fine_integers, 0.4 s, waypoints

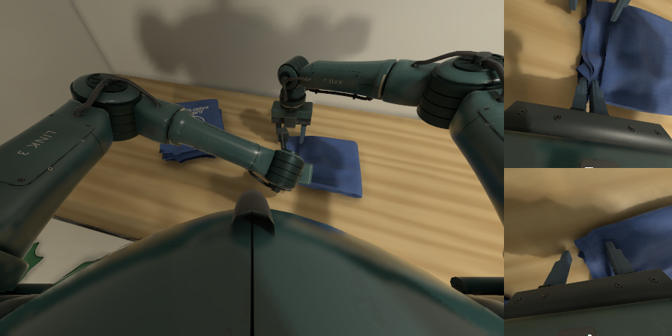R 543 -124 31, -7 -11 -99, -23 -96 13, 60. L 412 -107 25, 52 -23 -82, -24 -96 12, 7. Base. Head 0 54. Camera 102 0 481, 58 0 -81, 0 -100 0
54319,-12405,3121,29984,-3624,-874,6015,41161,-10655,2472,28139,-2947,8476,656,0,0,0,9,9499

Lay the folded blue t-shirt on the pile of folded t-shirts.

53338,-12354,2278,30067,-3632,-950,6015,41004,-10635,2528,28049,-3146,10353,602,23,8,4,8,9496
